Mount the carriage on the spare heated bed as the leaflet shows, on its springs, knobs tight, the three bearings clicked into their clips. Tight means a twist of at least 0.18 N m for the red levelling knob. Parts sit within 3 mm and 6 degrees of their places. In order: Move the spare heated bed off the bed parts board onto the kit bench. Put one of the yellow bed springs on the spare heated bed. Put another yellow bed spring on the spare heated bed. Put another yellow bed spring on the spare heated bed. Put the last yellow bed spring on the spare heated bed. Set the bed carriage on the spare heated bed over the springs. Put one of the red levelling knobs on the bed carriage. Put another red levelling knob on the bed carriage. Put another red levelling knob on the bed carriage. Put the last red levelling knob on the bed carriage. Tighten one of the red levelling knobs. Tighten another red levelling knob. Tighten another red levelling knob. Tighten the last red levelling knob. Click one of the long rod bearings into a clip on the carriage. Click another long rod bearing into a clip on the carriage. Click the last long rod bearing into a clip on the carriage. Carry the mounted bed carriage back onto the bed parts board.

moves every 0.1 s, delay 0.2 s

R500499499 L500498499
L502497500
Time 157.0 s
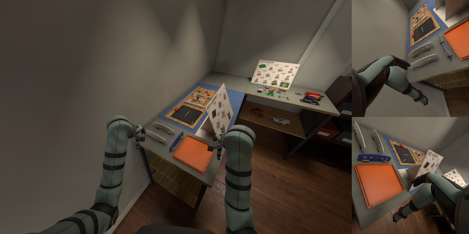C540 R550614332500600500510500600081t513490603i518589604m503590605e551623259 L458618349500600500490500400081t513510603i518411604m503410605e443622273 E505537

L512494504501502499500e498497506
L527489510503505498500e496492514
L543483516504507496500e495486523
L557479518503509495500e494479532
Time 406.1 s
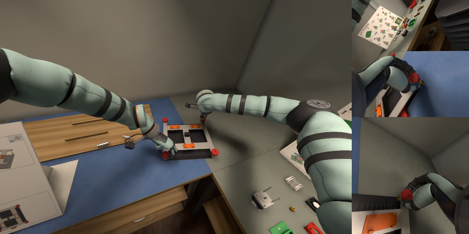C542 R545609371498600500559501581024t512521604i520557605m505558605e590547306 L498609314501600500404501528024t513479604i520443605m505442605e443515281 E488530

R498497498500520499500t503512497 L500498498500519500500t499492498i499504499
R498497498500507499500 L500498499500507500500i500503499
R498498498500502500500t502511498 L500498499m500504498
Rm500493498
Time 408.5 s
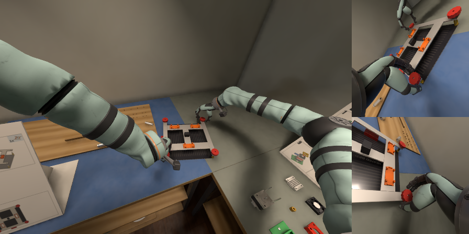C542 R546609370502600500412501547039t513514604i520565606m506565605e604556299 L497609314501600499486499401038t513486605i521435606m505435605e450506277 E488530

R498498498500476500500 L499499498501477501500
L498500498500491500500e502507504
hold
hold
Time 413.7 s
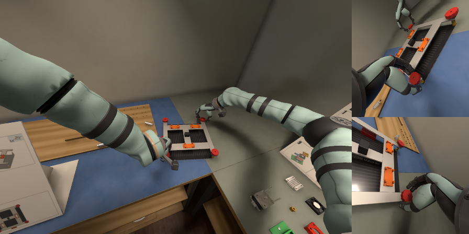C542 R546609371502600500414501550038t513514604i520565605m505565605e604555299 L498609315500600499482499402038t513486604i520435606m505435605e450506276 E488530

R498498498500474500500 L499499498500474500500e509513506
R497498498500489499500 L499500498500489500500
hold
L501498498
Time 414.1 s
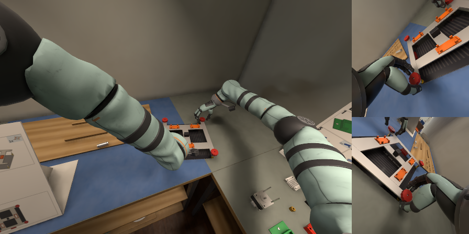C542 R545609371499600501400499493039t513514604i520565605m505565605e591560305 L497608314500600500540500408038t513486604i520435606m505435605e462507275 E488530

R501498498500500500500
hold
Rt500503500i500497500m500496500 Lt500496500i500504500m500503500
R500498498t500505500i500495500m500495500 L500499499t500495500i500506500m500505500e495506505
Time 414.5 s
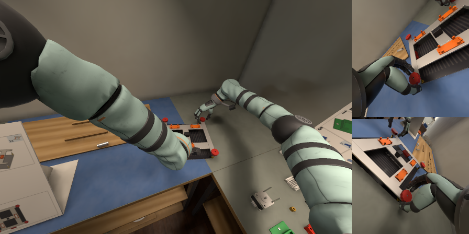C542 R545609371499600501400499491039t513514604i520565605m505565605e590560306 L498608314500600500542500409038t513486604i520435606m505435605e463507275 E488530

R502498497m500495500 L501499498t500495500e493507506
R502498498500501500500t500504500i500495500m500495500 L501499498500501500500t500496500i500506500m500505500e493507506
R501498498500502500500t500503500i500496500m500496500 L500499499500502500500t500496500m500504500e491507506
R500498498500503499500t500503500i499500500m500499500 L500498499500503500500t500498499i499503499m500501499
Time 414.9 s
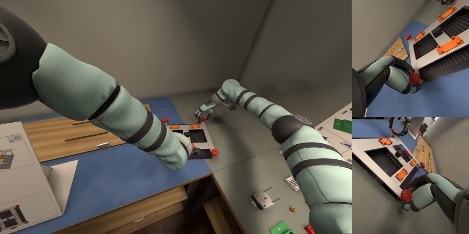C542 R546609370499600500400499491031t513517604i520561605m505561605e591560306 L498609314500600500542500409030t513482604i520440606m505439605e462508276 E488530

R500499498500506499500t500501500i499499500m500498499 L499499498500506500500t500492498i499504499m500502499
R500498498500514500500t500506499i499496499m500495498 L499499498500513500500t501487497i499507498m500505498
R500498499500523500500t501512497i499492498m500492497 L499498498500522500500t501486496i499508498m500506498
R500498499500536500500t501514496i499492498m499491497 L499498499500535499500t500486497i499510498m500507498
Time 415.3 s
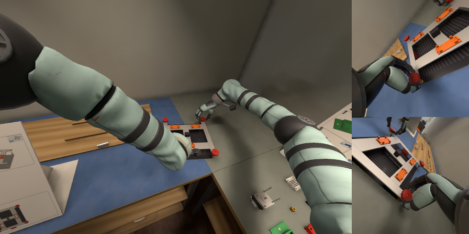C542 R546609370500600500400500496028t513519604i520559606m505560606e593560305 L498609314500600500537500407026t513480604i520441605m505441605e459509277 E488530

R499498499500547500500t501515496i499492498m499491497 L499499499500546499500m500508498
R499498499501551500500 L498499499500550500500e449511503
R499498498501551501500 L498498499500551500500m500507498
R499498498500550501500 L498499499500550499500t499487496
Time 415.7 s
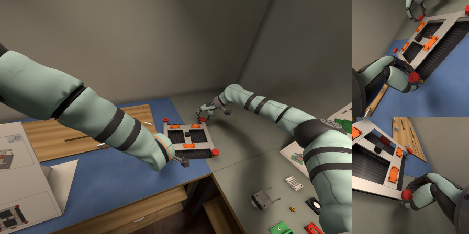C542 R546609370501600500411501546024t513521604i520557605m505559605e603556299 L498609314500600500487500401024t514478604i520442606m505442605e443512280 E488530

R499498498500549500500 L498499499500549499500t499490497i499508498m500505498
R499498499501549500500 L499498499500550499500t499491497i499507498
R499498499501551500500 L500498499500551499500t499492498m500505499e533489499
R499498499501552499500 L499498499500551500500t500489497
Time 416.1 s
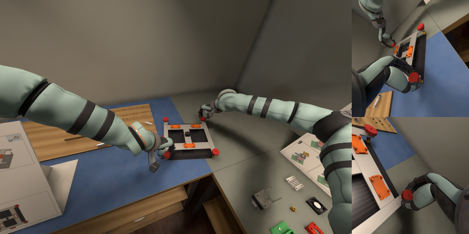C542 R546608370500600499467501595024t512521604i520557605m505558605e606548297 L498608314499600500423500437024t513478604i520442606m505442605e433512278 E488530

R498498500500552499500e462496521 L498498499499551501500t501485496i499507498m500505498e519515510
R498498499500552499500 L498498499499551500500t501484496i499508498m500506498e506527514
R497497499500550498500 L498499499500549500500m500507498e505533516
R497497499500542498500 L498499499500542501500
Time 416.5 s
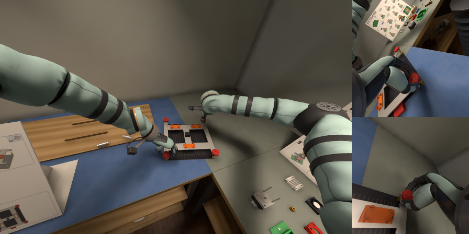C542 R546609370498600500543501590024t512521604i520557605m505558605e595547304 L498608314500600500400500509024t513479604i520443605m505442605e443511280 E488530

R498497498500533499500 L499498499500532501500e510525510
R499497498500519499500t504515496 L500498499500518500500
Lt500486497m500506498
Lt500487497
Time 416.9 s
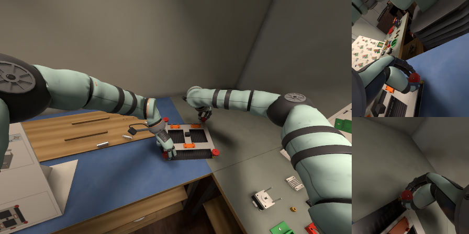C542 R546609370499600501589500546024t511521604i520557605m505558605e580545310 L498608314500600500425500566024t513479604i521443605m505442605e446522284 E488530

Lt500488497i499507498m500505498
L499498498500500500500t500489497
Li499506499m500504499
R499498498500499500500t501507498i499496499m500496499 L499498498500499500500t500495499i499503499m500502499
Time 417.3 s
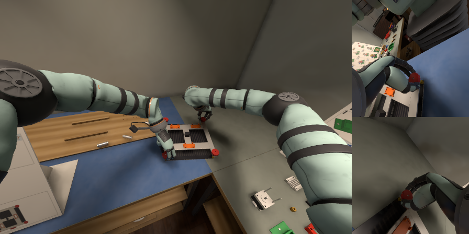C542 R546609370500600501591500542024t513521604i520557605m505558605e578545310 L498608314500600500429500570024t513479604i521443605m505442605e447523285 E488530

R499498498500498500500t499500500i500500501m500499500 L499498498500498500500t500499500i500499500m500501500
R499498498500486500500t500499500i500501500m500501500 L499498499500486500500t500501500m500499500
R499498498500464500500t500498500i500501500m500502500 L499499499500465500500t500501500i500498500m500498500
R500498498500450500500t500498500i500502499m500502500 L500498498500450500500t500502500i500498500m500498500
R500498498500446501500t500497500i500502500m500503500 L500498498500446500500t501503500i500497500m500497500
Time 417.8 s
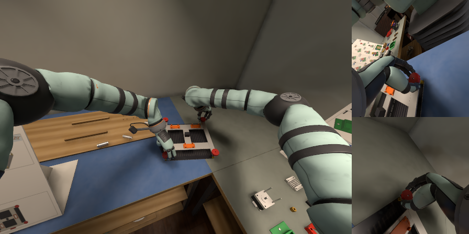C542 R546609370500600500586500550027t513520604i520558606m505559605e580545310 L498608314500600500422500563027t513481604i521441605m505441605e445522284 E488530

R500498499500445501500t500495500i500505500m500504500e538504481 L499498498501445500500t500505500i500495500m500495500
R501498499500444500500i500505500 L499498499501445500500
R500498498500445501500 L499498499500446499500i499497500
R500499499500447501500 L498499499500448500500
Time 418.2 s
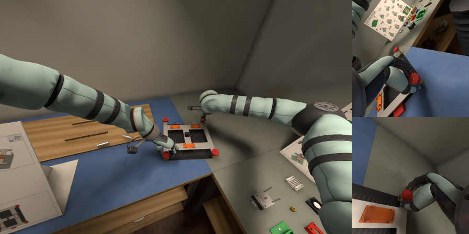C542 R546609370500600499525501597033t513517604i520561605m505563605e598548303 L498609314499600500401499489033t513484604i521438605m505438605e437512280 E488530

R500498500501449501500m501501500 L498499499501450500500
R501498501500450502500 L499499498501451500500
R500498500500450501500 L500499498500450501500
R499498500500448501500 L500499498500448501500
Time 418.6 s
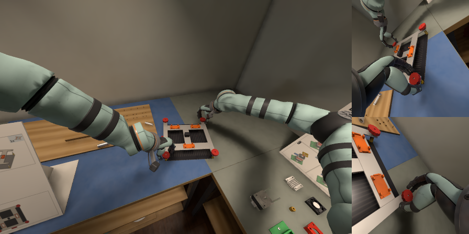C542 R546609370501600500447501585038t513514604i520565605m505565605e606549297 L498609315500600499438500422038t513486604i520435605m505435605e440508277 E488530

R499498499500447502500 L500498498501448501500
R499498498500454502500 L500498499501456501500e538504496
R498498498500466500500 L500499498501467501500e516512504
R497498498500482499500 L499499498500482501500
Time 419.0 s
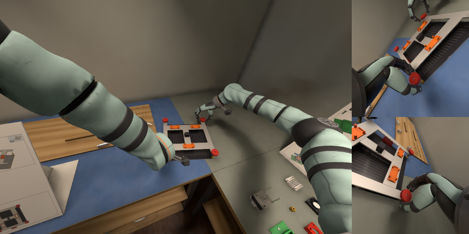C542 R546609371500600501403500523039t513514604i520565605m506565605e599559302 L497609314501600499511499401039t513486604i520435605m505435605e459505275 E488530

L499499498500494500500
hold
R500498498499500500500
hold
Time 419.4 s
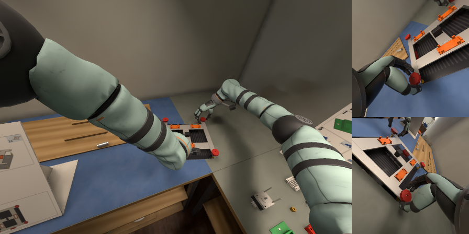C542 R546609370500600501400500491039t513514604i520565605m506565605e591560305 L498608314500600500541500409039t513486604i520435605m505435605e463507275 E488530

hold
hold
R500498498m500499500 L499499499t500499500i500501500m500501500
R501498497t500505500i500496500m500495500 L500499499t500494500i500505500m500505500
